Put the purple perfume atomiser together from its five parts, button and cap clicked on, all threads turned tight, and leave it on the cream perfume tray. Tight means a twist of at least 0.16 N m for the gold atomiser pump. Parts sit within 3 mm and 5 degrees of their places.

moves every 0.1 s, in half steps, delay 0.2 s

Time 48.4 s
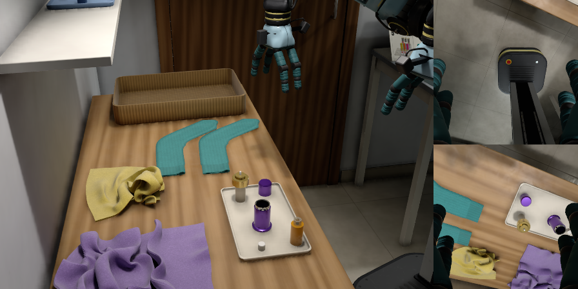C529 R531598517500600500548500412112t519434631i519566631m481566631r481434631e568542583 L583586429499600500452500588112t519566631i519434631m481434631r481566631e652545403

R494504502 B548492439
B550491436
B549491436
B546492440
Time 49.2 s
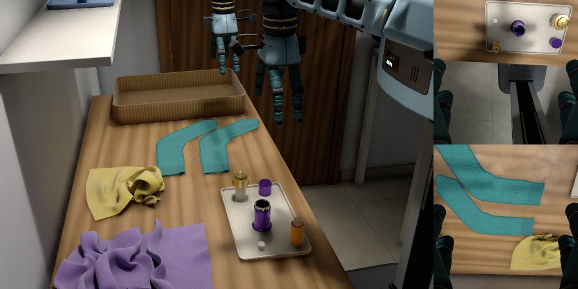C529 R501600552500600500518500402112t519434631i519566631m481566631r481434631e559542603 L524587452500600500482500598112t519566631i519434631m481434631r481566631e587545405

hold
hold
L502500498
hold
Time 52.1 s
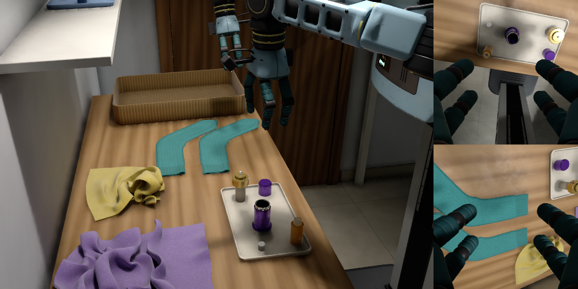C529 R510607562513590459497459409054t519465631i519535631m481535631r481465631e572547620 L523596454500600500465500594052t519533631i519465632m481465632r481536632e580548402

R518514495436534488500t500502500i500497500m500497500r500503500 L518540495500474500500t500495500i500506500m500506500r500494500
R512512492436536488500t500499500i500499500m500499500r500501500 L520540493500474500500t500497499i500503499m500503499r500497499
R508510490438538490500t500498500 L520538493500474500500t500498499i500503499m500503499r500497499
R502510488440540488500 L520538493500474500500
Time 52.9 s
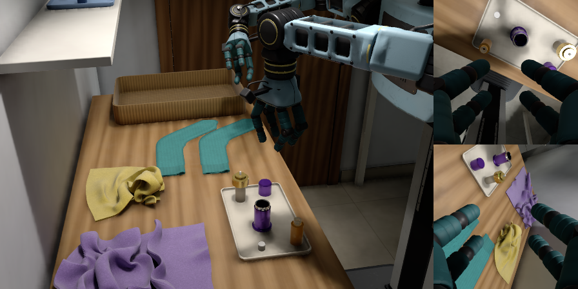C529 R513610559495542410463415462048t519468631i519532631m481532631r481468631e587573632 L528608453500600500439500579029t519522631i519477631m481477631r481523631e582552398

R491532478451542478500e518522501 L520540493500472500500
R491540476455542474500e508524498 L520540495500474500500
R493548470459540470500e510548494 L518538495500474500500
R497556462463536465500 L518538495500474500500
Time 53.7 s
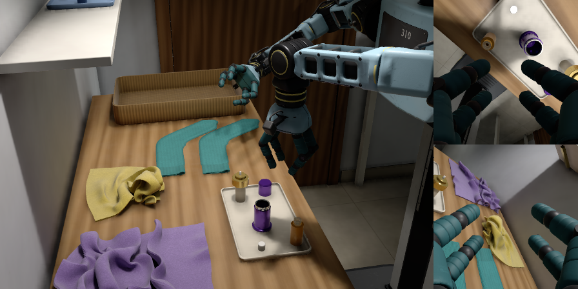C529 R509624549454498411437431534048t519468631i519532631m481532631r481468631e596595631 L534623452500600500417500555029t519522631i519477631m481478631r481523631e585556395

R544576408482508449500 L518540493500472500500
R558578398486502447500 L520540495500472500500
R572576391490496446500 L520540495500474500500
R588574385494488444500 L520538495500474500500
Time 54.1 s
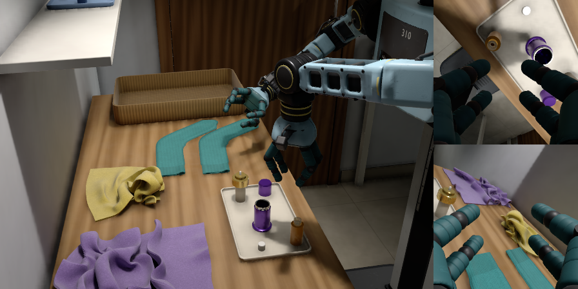C529 R512634537447500416426453547048t519468631i519532631m481532631r481468631e598605627 L536629451500600500410500543029t519522631i519477631m481478631r481523631e585558394

R600566386498482446500 L518538495502474500500
R602556398500480452500 L516534497502476500500
R593544418502480460500 L514528497500482500500
R576532443503482472500 L512520498500486500500
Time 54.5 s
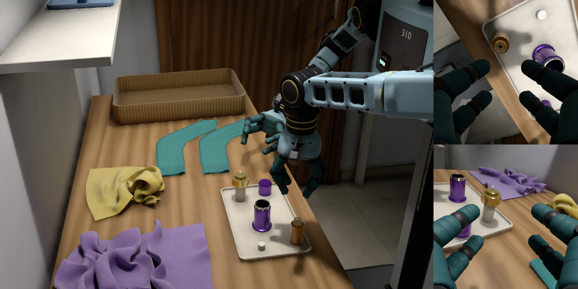C529 R525647519451511413413481546048t519468631i519532631m481532631r481468631e597613622 L539635450500600500404500529029t519522631i519477631m481478631r481523631e586561393

R553520464503486480500 L508512498
R531510483 L504506500
hold
hold
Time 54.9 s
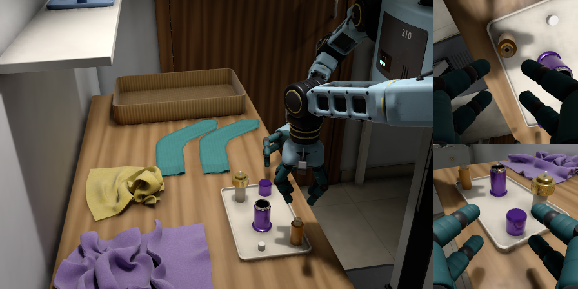C529 R539654506463520409407499537048t519468631i519532631m481532631r481468631e592614619 L541640450500600500402500519029t519522631i519477631m481478631r481523631e587562392

R502500500
hold
hold
hold
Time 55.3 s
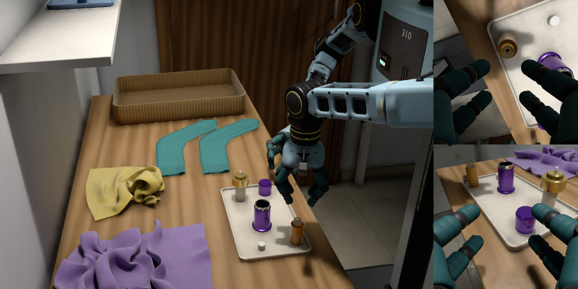C529 R540654506465521409407500536048t519468631i519532631m481532631r481468631e592614619 L541640450500600500402500519029t519522631i519477631m481478631r481523631e586562392

hold
R504498500 L502498500
hold
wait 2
L502514502
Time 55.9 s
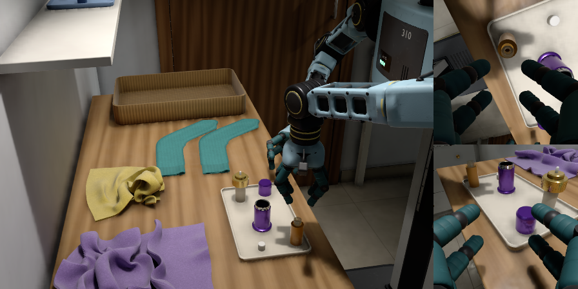C529 R540654506465521409407500536048t519468631i519532631m481532631r481468631e592614619 L541640450500600500402500519029t519522631i519477631m481478631r481523631e587562392

L502530502
L500548502
L500554502498500502500e480512513
L500552502
L502544502
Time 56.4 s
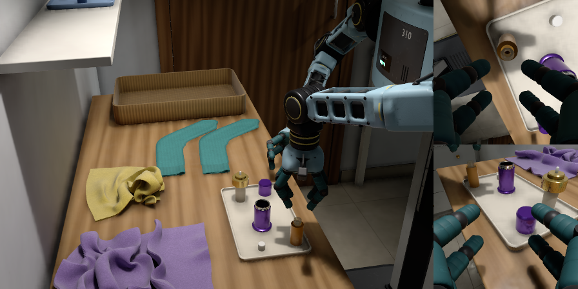C529 R540654506465521409407500536048t519468631i519532631m481532631r481468631e592614620 L541645450500600500402500519029t519522631i519478631m481478631r481523631e584565393

L502528500
L502514500
hold
hold
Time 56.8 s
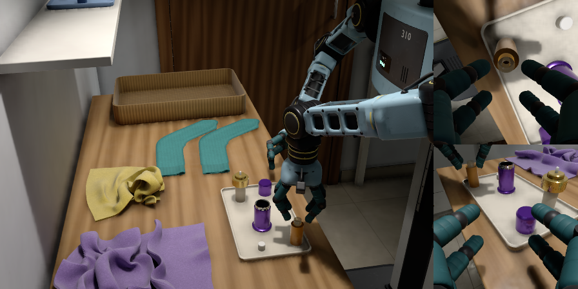C529 R540654506465521409407500536048t519468631i519532631m481532631r481468631e592614620 L541652450500600499402500519028t519522631i519478631m481478631r481523631e583566394

hold
L502502500t500496500i500504500m500504500r500496500
hold
Li500504500m500504500r500496500
Lt500496500i500504500m500504500r500496500
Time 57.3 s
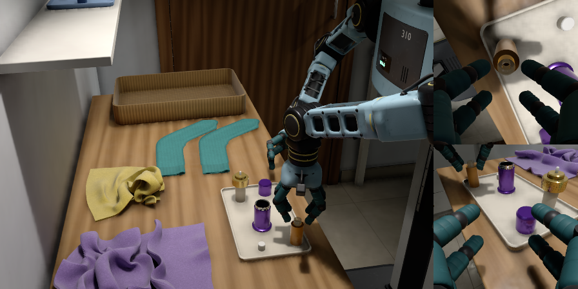C529 R540654506465521409407500536048t519468631i519532631m481532631r481468631e592614620 L541652450499600500402500519027t519521631i519478631m481478631r481522631e583566394

Li500504500m500504500r500496500
Lt500496500i500504500m500504500r500496500
Lt500496500i500504500m500504500r500496500
Lt500499500i500504500m500504500r500496500
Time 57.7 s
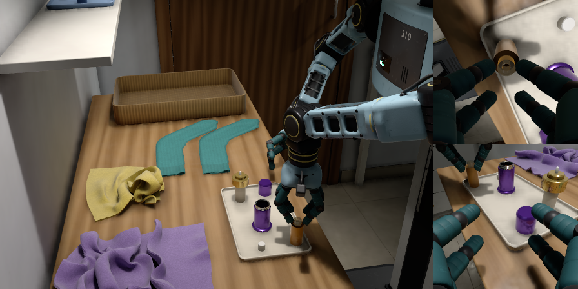C529 R540654506465521409407500536048t519468631i519532631m481532631r481468631e592614620 L541653450499600500402500519017t519516631i519483631m481483631r481517631e583566394

Lt500502500i500499500m500504500r500496500
Lm500504500r500496500
Lm500504500r500496500
Lm500504500r500496500
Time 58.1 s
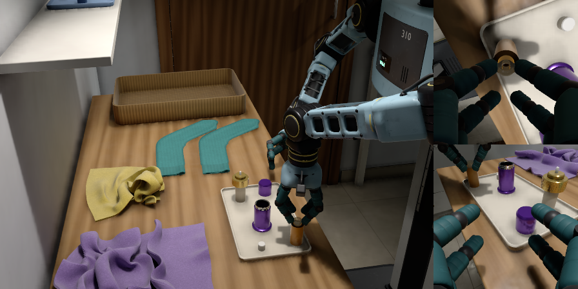C529 R540654506465521409407500536048t519468631i519532631m481532631r481468631e592614620 L541653450499600500402500519015t519516631i519485631m481488631r481512631e583566394

Lm500504500r500496500
Lm500504500r500496500
Li500501500m500501500r500499500
L500498500t500496499i500506498m500505498r500495498
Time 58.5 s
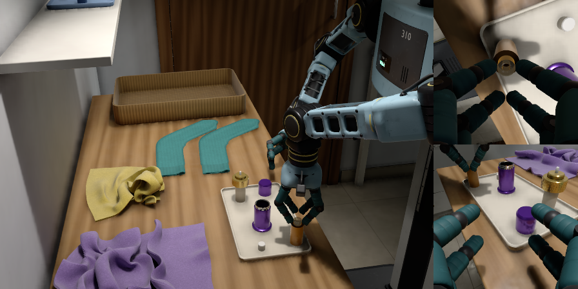C529 R540654506465521409407500536048t519468631i519532631m481532631r481468631e592614620 L541653450499600500402500519017t519517631i519484631m481493631r481507631e583566394

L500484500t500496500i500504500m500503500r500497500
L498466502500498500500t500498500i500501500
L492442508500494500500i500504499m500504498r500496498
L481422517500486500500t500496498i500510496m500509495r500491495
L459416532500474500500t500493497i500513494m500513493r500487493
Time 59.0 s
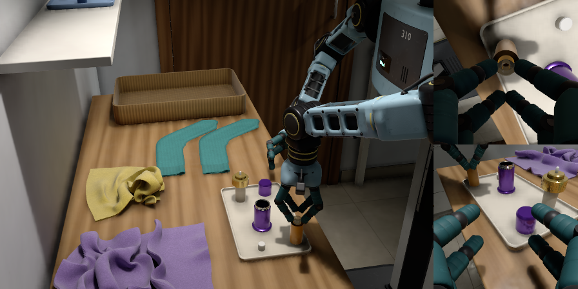C529 R540654506465521409407500536048t519468631i519532631m481532631r481468631e592614620 L540651450499600500402500519014t519515631i519485631m481493632r481507632e583566394

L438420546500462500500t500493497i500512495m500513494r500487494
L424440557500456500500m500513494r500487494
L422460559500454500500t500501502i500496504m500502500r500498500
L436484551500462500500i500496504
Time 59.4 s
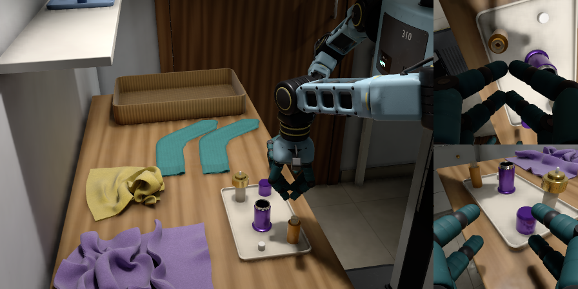C529 R540654506465521409407500536048t519468631i519532631m481532631r481468631e592615620 L533637455500600499400500503000t519509628i519496627m481494631r481506631e578560400

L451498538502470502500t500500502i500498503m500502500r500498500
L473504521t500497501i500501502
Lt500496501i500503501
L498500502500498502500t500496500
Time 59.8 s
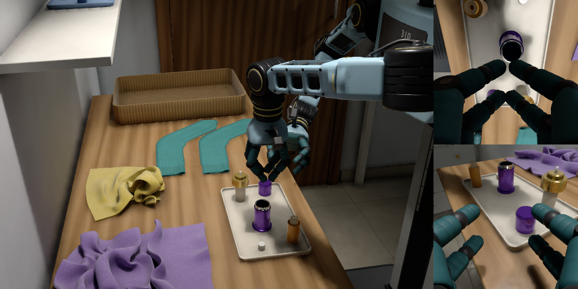C529 R540654506465521409407500536048t519468631i519532631m481532631r481468631e592614620 L522634463500600499402500482001t519510631i519493630m481493632r481507632e570560408

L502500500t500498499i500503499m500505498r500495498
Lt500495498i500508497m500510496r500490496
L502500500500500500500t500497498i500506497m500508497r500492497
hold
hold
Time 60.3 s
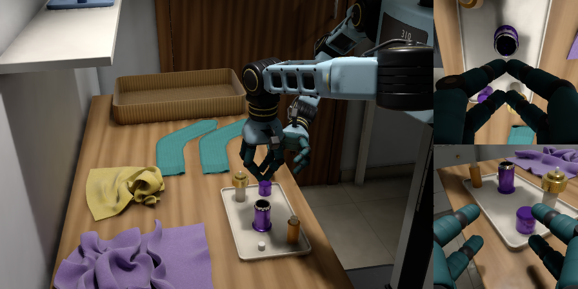C529 R540654506465521409407500536048t519468631i519532631m481532631r481468631e592614620 L521634464500600500402500480000t519507631i519494631m481494632r481506632e570560408

L512486492m500506497r500494497
L525478481t500502500i500499499m500501498r500499498
L550480460t500510500i500489500m500490499r500510499
L574498441t500515500i500483500m500484499r500516499
L582530435m500485500r500515500
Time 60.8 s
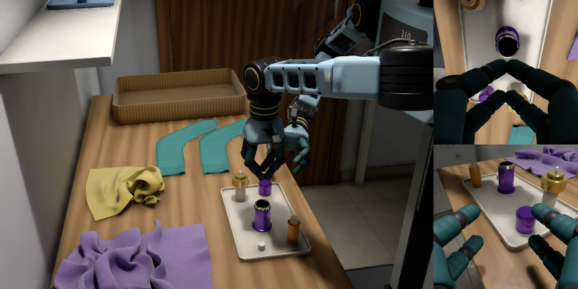C529 R540654506465521409407500536048t519468631i519532631m481532631r481468631e592614620 L523632463499600500402499480000t519509631i519494631m481493631r481507631e573559405

L576558441
L554570458
L533564477r500501500
L516542491500500498500
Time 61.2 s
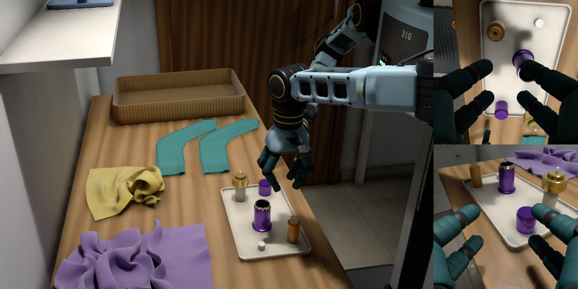C529 R541654506465521409407500536048t519468631i519532631m481532631r481468631e592614620 L534635454499600500402499480027t519522631i519479631m481479631r481521631e581561396

hold
hold
hold
hold
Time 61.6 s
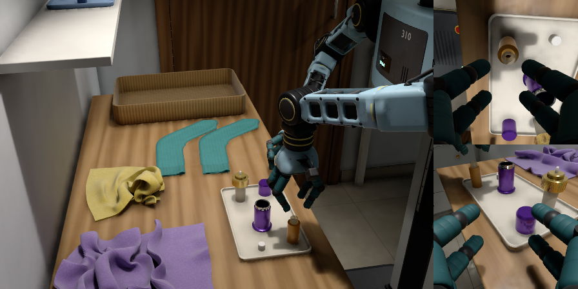C529 R540654506465521409407500536048t519468631i519532631m481532631r481468631e592614620 L538644451500600500402500480029t519523631i519477631m481477631r481523631e583564394

L498508502
L496520504
L496530504
L496536504
L498536502e486510509
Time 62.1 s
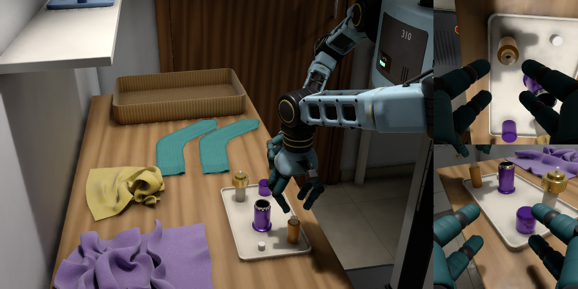C529 R540654506465521409407500536048t519468631i519532631m481532631r481468631e592614620 L538645451500600500402500480029t519523631i519477631m481477631r481523631e583565395

L500532502e488506508
L502520500
hold
hold
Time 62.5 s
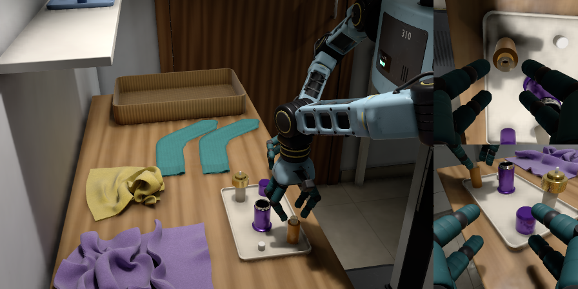C529 R540654506465521409407500536048t519468631i519532631m481532631r481468631e592614620 L537651451500600500402500480029t519523631i519477631m481477631r481523631e580567396

hold
L502500502t500496500i500504500m500505500r500495500
L502502502
Lt500496500i500504500m500505500r500495500
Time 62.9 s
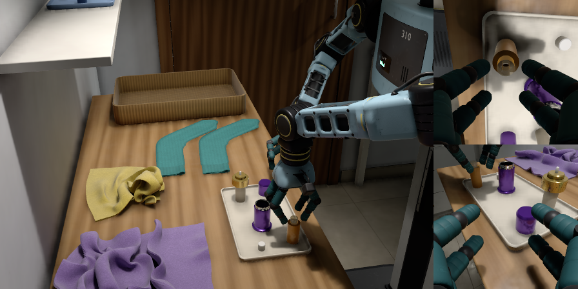C529 R540654506465521409407500536048t519468631i519532631m481532631r481468631e592615620 L537653451500600500402500480028t519522631i519478631m481478631r481522631e580567396

Lt500496500i500504500m500505500r500495500
Lt500496500i500504500m500505500r500495500
Lt500496500i500504500m500505500r500495500
Lt500496500i500504500m500505500r500495500
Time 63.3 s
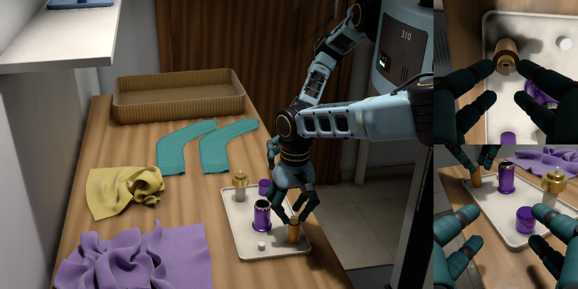C529 R540654506465521409407500536048t519468631i519532631m481532631r481468631e592615620 L537653452500600500402500480018t519517631i519482631m481483631r481516631e580567396

Lt500501500i500504500m500505500r500495500
Lt500501500i500499500m500505500r500495500
Li500499500m500505500r500495500
Lm500505500r500495500
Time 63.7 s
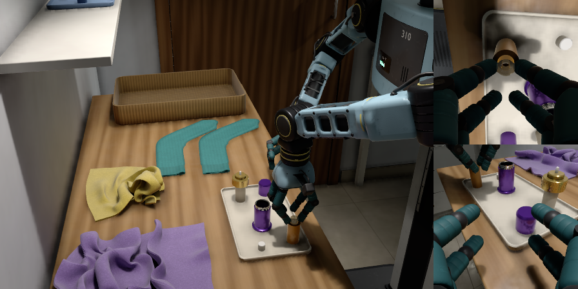C529 R540654506465521409407500536048t519468631i519532631m481532631r481468631e592615620 L537653452500600500402500480015t519516631i519485631m481489631r481510631e580567396

Li500502499m500501499r500499499
Lt500495498i500509497m500506497r500494497
Lt500491497i500514495m500511494r500489494
Lt500490496i500515494m500514493r500486493
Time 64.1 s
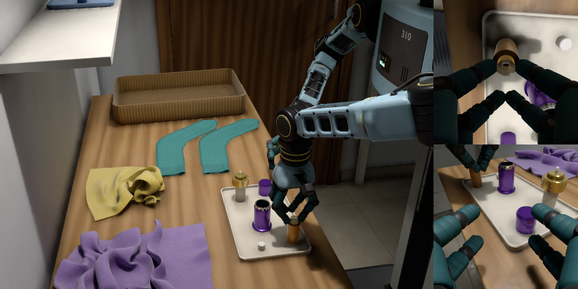C529 R540654506465521409407500536048t519468631i519532631m481532631r481468631e592615620 L537653452500600500402500480014t519516631i519485631m481493631r481507631e580567396

Lr500487494
L502496500t500491497
L502492500
L502486500t500495498i500510496m500508496r500492496
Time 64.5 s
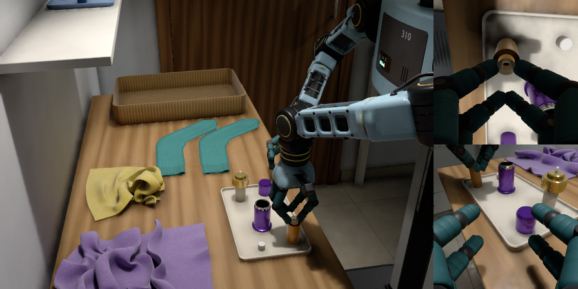C529 R540654506465521409407500536048t519468631i519532631m481532631r481468631e592615620 L537653452500600500402500480011t519514630i519487630m481494630r481505630e580567396

L502482500t500497499i500506498m500504498r500496498
L502484500
Lm500505498
hold
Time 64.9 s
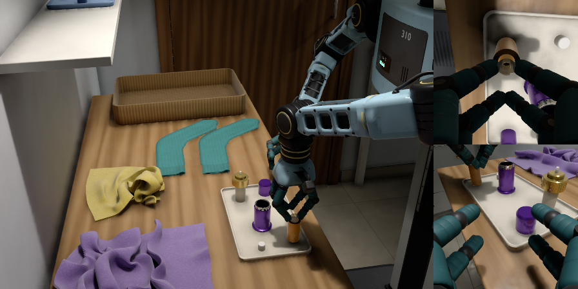C529 R540654506465521409407500536048t519468631i519532631m481532631r481468631e592615620 L537651452500600500402500480012t519515630i519486631m481493630r481506630e580566396

hold
L500480502
L496460504
L481432517
L463416529
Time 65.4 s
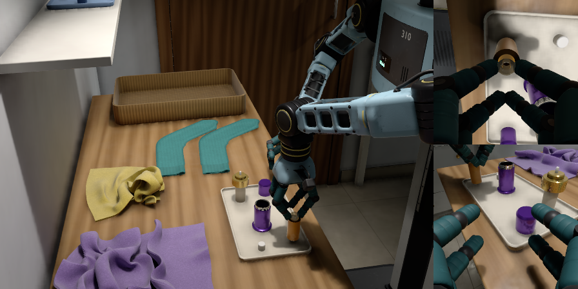C529 R540654506465521409407500536048t519468631i519532631m481532631r481468631e592615620 L537650452500600500402500480012t519515630i519486631m481493630r481506630e581566396

L442420546
L428438559
L432466559
L446490548i500507498m500506498r500494498
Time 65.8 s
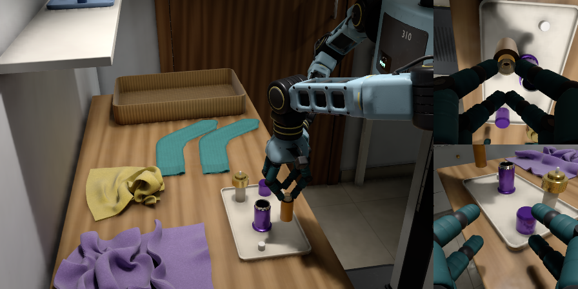C529 R540654506465521409407500536048t519468631i519532631m481532631r481468631e592615620 L530636457500600500402500480012t519515630i519486631m481493630r481506630e576561401

L469500527t500495499i500509497m500507497r500493497
Lt500494498i500510496m500509496r500492496
L498500502t500493498i500511496r500491496
Lt500495498i500508497m500507497r500493497
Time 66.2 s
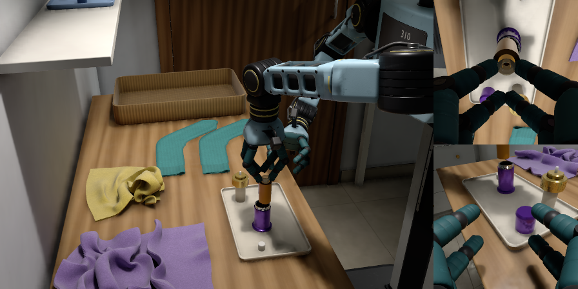C529 R540654506465521409407500536048t519468631i519532631m481532631r481468631e592615620 L521634464501600500402501480012t519515631i519487631m481494630r481506630e570561408

Lt500496499i500506498m500505498r500496498
hold
L502504500
L502512502498500500500r500495498
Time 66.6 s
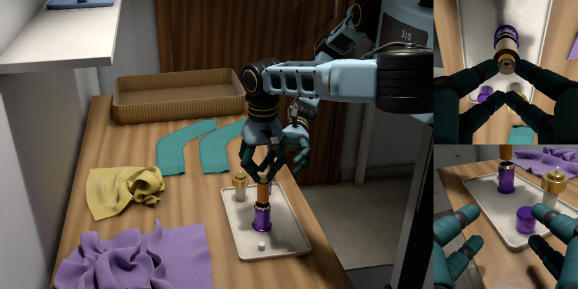C529 R540654506465521409407500536048t519468631i519532631m481532631r481468631e592615620 L521634464500600500402500480012t519515631i519487631m481494630r481506630e570561408

L500522504
L500532504
L500542502e490510510
L502554500e490518508
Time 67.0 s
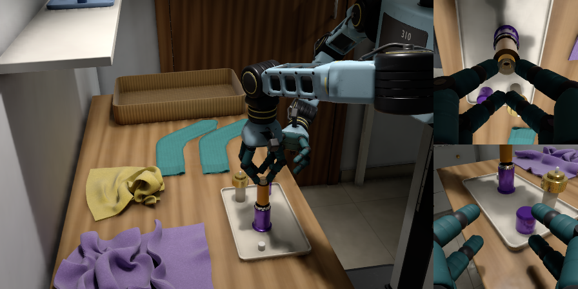C529 R540654506465521409407500536048t519468631i519532631m481532631r481468631e592615620 L521637465500600499402500480012t519515631i519486631m481494630r481506630e569562409

L504556498i500507497
L504552498t500495498i500508497m500507497r500493497
L502538500t500494498i500510496m500509496r500491496
L502522500t500493497i500511495m500510495r500490495
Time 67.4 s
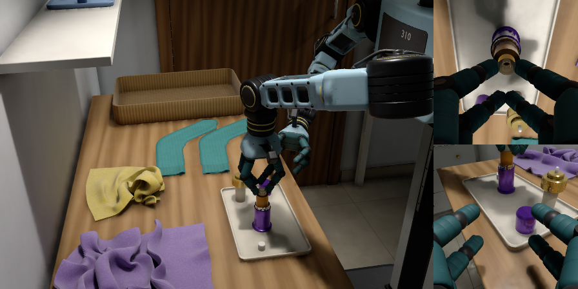C529 R540654506465521409407500536048t519468631i519532631m481532631r481468631e592614620 L521644465501600499402500480012t519515631i519487631m481494630r481506630e568564410

Lt500494498i500510496m500508496r500492496
Lt500496499i500506498m500505498r500495498
hold
hold
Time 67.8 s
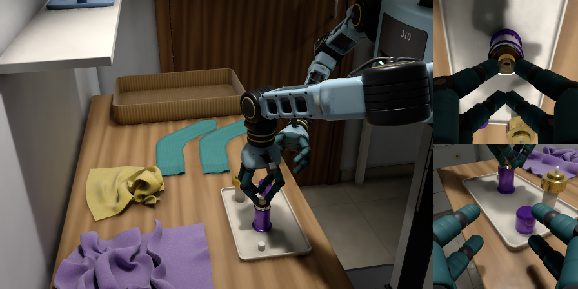C529 R540654506465521409407500536048t519468631i519532631m481532631r481468631e592614620 L521649465500600499402500480011t519515631i519487631m481494630r481506630e567567411

Lt500498499i500503499m500503499r500497499
L500496500500498500500t500500499i500501500m500501500r500499500
L496484510500490500500t500502500i500498500m500498500r500502500
L491472522500476500500t500504500i500496500m500496500r500504500
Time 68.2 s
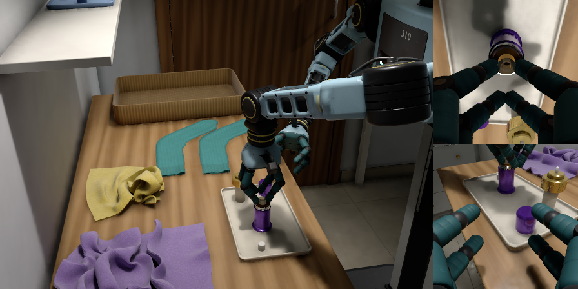C529 R540654506465521409407500536048t519468631i519532631m481532631r481468631e592614620 L521649465500600499402500480013t519515631i519486631m481493631r481506631e567567411

L480466549500450500500t500510501i500489500m500485500r500515500
L471468571500428500500t500511500i500487500m500481500r500519500
L463474587500410502500t500508500i500490500r500516500
L461482590502408502500
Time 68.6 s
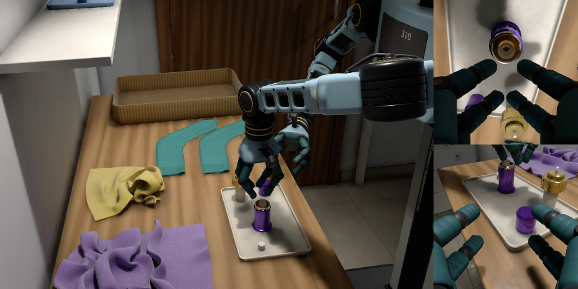C529 R540654506465521409407500536048t519468631i519532631m481532631r481468631e592614620 L519645469501600499407500463027t519522631i519480631m481485631r481515631e564565416

L469490577502420502500m500496500
L476494559502440502500r500502500
L487498535502464502500
hold
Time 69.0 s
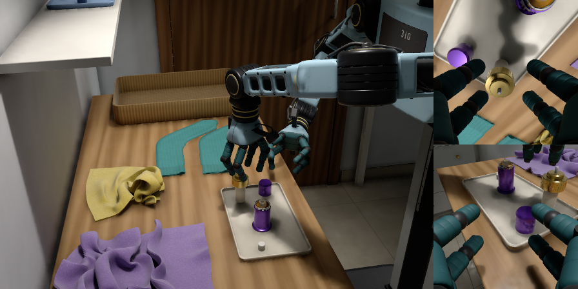C529 R540654506465521409407500536048t519468631i519532631m481532631r481468631e592615620 L513642482501600499432500426039t519528631i519472631m481473631r481527631e559565426

L500498504500494502500m500499500
hold
L502498498
hold
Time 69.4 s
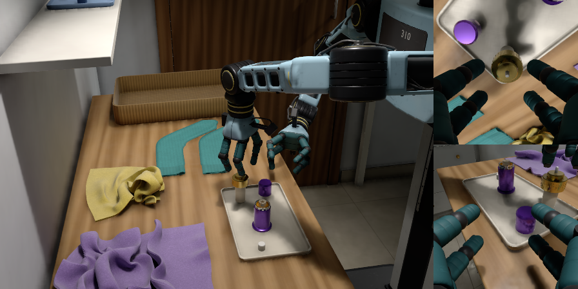C529 R540654506465521409407500536048t519468631i519532631m481532631r481468631e592614620 L511642487500600500445500416040t519528631i519472631m481472631r481527631e558566430

hold
hold
hold
L502500496
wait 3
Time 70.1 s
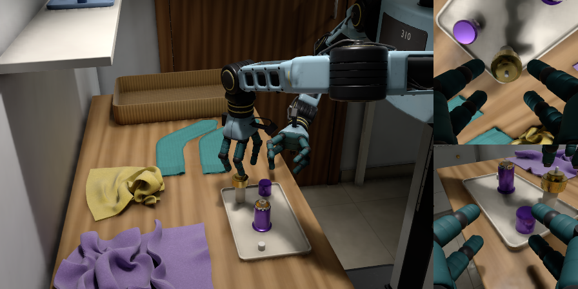C529 R540654506465521409407500536048t519468631i519532631m481532631r481468631e592614620 L511642486500600500445500416040t519528631i519472631m481472631r481527631e558566430

hold
L502510500
L502522500
L500534500
L500540498
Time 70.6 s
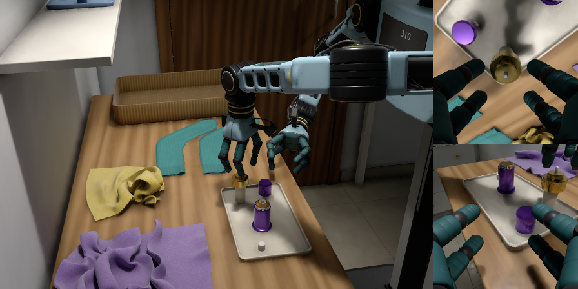C529 R540654506465521409407500536048t519468631i519532631m481532631r481468631e592614620 L511643486500600500445500416040t519528631i519472631m481472631r481528631e558566430

L502540498
L502534498
L502522500
hold
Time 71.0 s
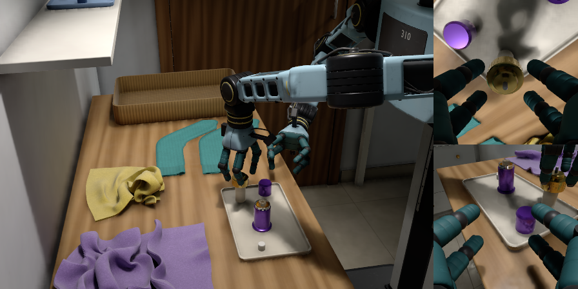C529 R540654506465521409407500536048t519468631i519532631m481532631r481468631e592614620 L510650486500600500445500416040t519528631i519472631m481472631r481528631e557570431

hold
hold
L502500498t500495500i500505500m500505500r500495500
L502502498
Lt500495500i500505500
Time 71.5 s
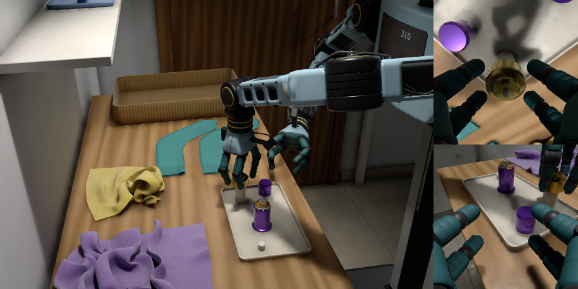C529 R540654506465521409407500536048t519468631i519532631m481532631r481468631e592614620 L510652486500600500445500416038t519527631i519473631m481473631r481527631e557571431

Lt500495500i500505500m500504500r500495500
Lt500495500i500505500m500504500r500496500
Lt500495500i500505500m500504500r500496500
Lt500500501i500505500m500504500r500496500
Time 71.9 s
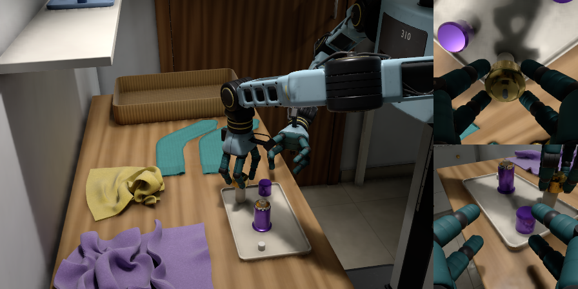C529 R540654506465521409407500536048t519468631i519532631m481532631r481468631e592614620 L510652486500600500445500416026t519521631i519478631m481478631r481521631e557571431

Lt500501500i500500499m500499500r500498500
Lt500496499i500505499m500504499r500496499
L502496498t500492497i500510497m500509497r500491497
L502484498t500493498i500509498m500508498r500493498
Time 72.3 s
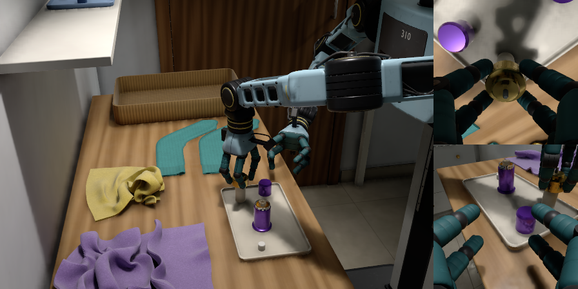C529 R540654506465521409407500536048t519468631i519532631m481532631r481468631e592614620 L510652486500600500445500416024t519520631i519480631m481479631r481520631e557571431

R502498496 L502466500i500509497m500508497r500492497e502474500
R497496482500504500500 L504440500e504464496
R491494462500508500500 L504422498m500507498r500492497
R484492441498514500500 L506416492500494500500
